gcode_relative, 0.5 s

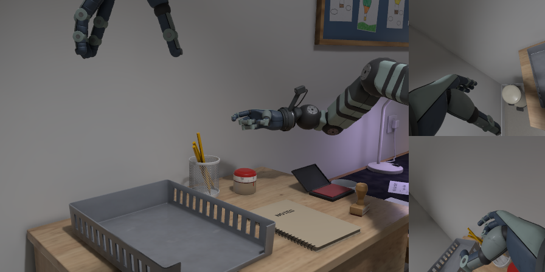R 412 -568 200, 52 85 -5, 85 -52 1, 41, tips 13 3 98, 13 76 98, 6 37 62, -8 34 55. L 561 -2 377, 0 0 -100, -100 0 0, 81, tips 13 10 103, 18 -89 104, 3 -89 105, -11 -90 102. Camera 445 464 372, 7 -98 -20, -100 -7 0

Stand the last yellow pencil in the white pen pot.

M2
